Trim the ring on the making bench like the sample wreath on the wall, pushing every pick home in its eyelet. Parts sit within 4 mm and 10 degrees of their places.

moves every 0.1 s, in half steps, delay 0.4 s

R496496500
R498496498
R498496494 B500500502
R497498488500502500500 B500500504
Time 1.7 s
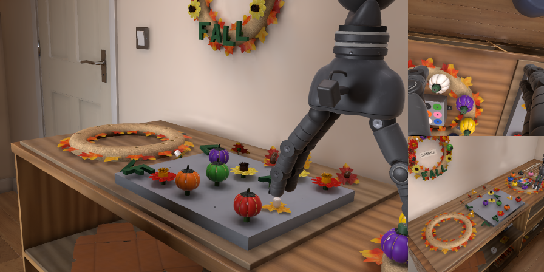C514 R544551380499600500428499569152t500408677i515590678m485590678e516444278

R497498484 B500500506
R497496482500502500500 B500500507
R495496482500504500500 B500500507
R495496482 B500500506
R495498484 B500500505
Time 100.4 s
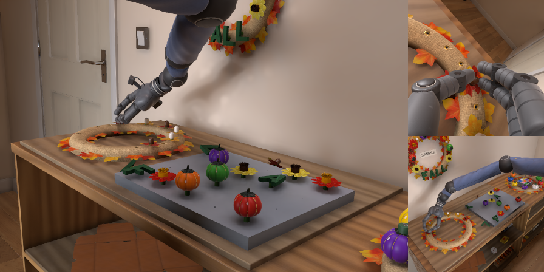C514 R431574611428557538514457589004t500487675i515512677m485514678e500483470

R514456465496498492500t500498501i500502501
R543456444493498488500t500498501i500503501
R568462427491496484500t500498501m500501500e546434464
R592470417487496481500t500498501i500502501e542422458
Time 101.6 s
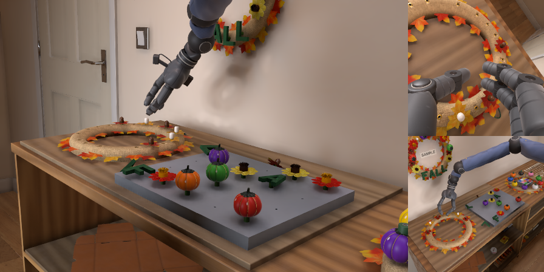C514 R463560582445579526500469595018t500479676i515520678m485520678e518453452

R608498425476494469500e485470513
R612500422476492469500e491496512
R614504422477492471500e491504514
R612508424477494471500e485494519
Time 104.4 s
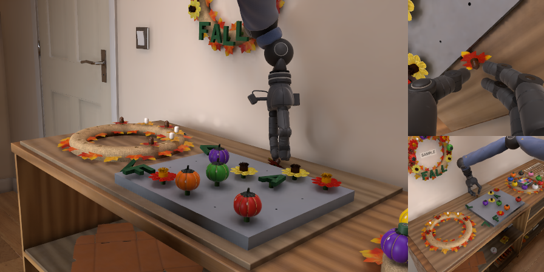C514 R551579524503595468504531595018t500479676i515520678m485520678e513445459

hold
Rt500503500i500496500m500496500
R496498498t500504500i500495500m500495500
R496498496i500495500
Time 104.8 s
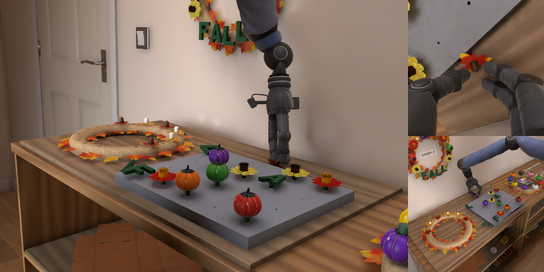C514 R551581524503595468504531595018t500479676i515520678m485520678e513446459

Rt500504500i500495500m500495500
Rt500501500i500499500m500499500
Rt500504499i500497499m500497499
Ri500496498
R498488500t500504499m500497499
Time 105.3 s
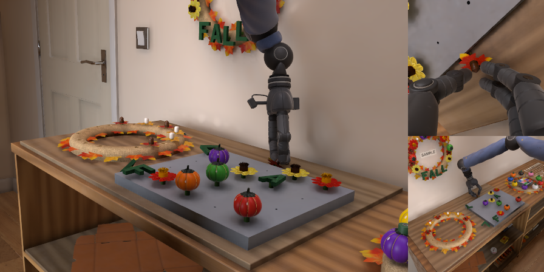C514 R551581524503595468504531595011t500482676i515516678m485516678e513447459

R500474502
R502456504i500496499
R498446504t500503499m500499500e487478513
R482448503502496502500m500499500
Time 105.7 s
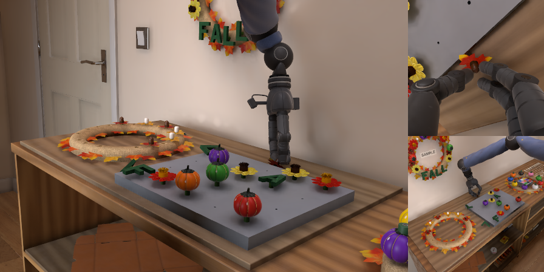C514 R551581524503595468504531595006t500485676i515514678m485513677e513447459

R458456504504490504500
R429464514508484508500t500503499m500499500
R405466529513478511500
R388470542517472513500e507472482
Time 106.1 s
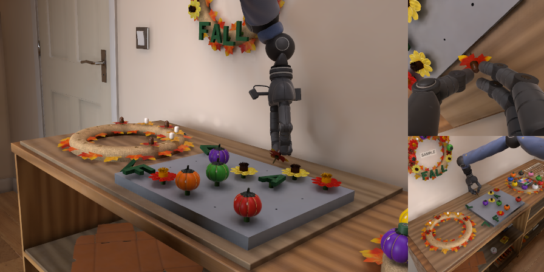C514 R552574525503595469504531595004t500485676i515514678m485511677e513442458

R380476550519470513500e503474486
R376480554521466513500
R375484556525462515500e513508485
R379490556527458513500e519526483
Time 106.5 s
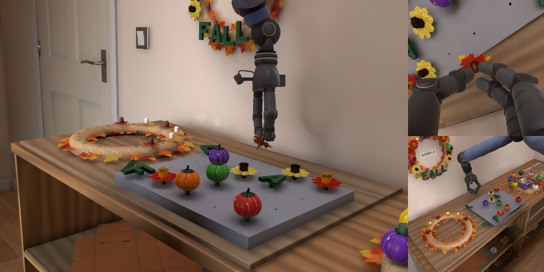C514 R538566529501597475492525596003t500486676i515513678m485510677e516432452

R379490558529456511500
R377492562528456509500
R377492562530456507500e500512504
R377494564532454504500e498512506
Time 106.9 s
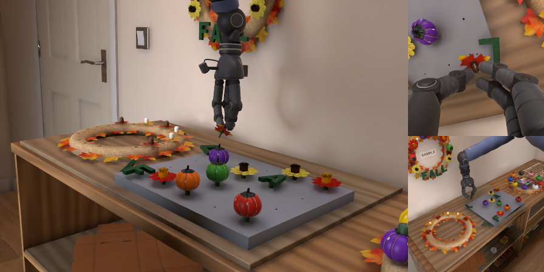C514 R513562540497599490466509594003t500486676i515513678m485510677e517428448

R379496564534454504500e495514512
R381498564532458500500
R381500564534458498500
R381502566534458496500e483528531
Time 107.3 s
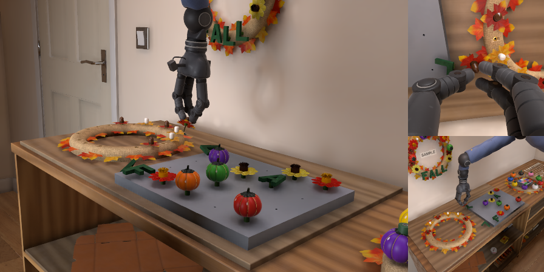C514 R487560553492599508438488578003t500486676i515513678m485510677e518430448

R383502566534460494500e474520539
R383504568534464492500t500503499i500495499e468524546
R383506570532466492500e464532550
R385508570530468491500m500499500e457534556
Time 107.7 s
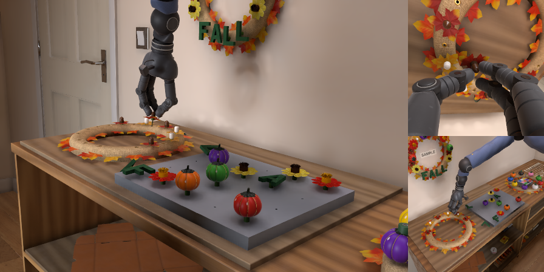C514 R462559568486595528417473549003t500486676i515513678m485510677e515432452

R391510569528472491500e453534556
R407514565524478491500e453532552
R429516556518484493500i500497498e458532544
R452516544514488495500t500502500i500497499m500501500e468530534
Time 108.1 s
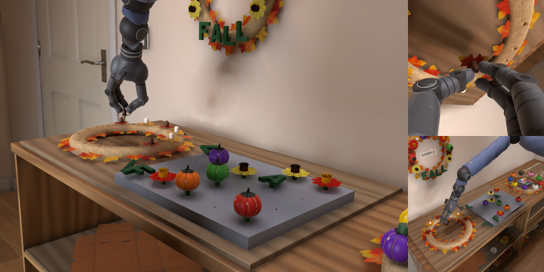C514 R437560582480588544406470518002t500486676i515513678m485510677e508435462

R474516533510494498500t500501500
R489512517506496498500i500497499
R496504506m500501500
Ri500498500m500501501
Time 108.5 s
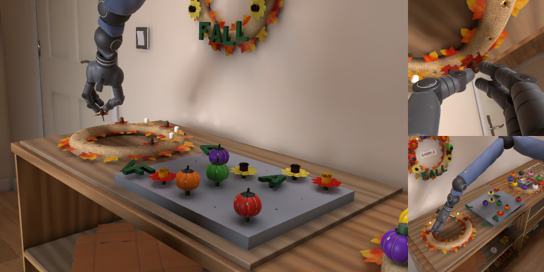C514 R417563596477581554403475497002t500486676i515513678m485509677e497440474

Rt500500499
R498498498500502502500t500499500i500498499m500501501
R498502496497510512500m500501500
R500506492493518522500t500501500
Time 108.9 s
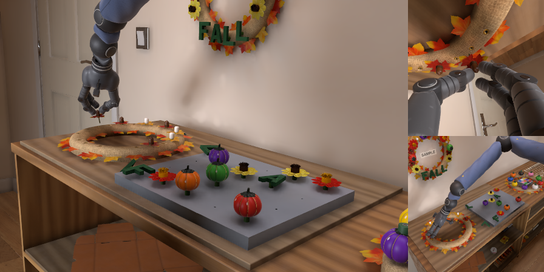C514 R414565601477579557403476493003t500486676i515513678m485510677e494443477

R500506492493518520500t500502499m500500499
R500504494497514514500t500504499i500498499m500499499
R496502500498508508500i500497499m500498500
R496506502t500504499i500496499m500498500
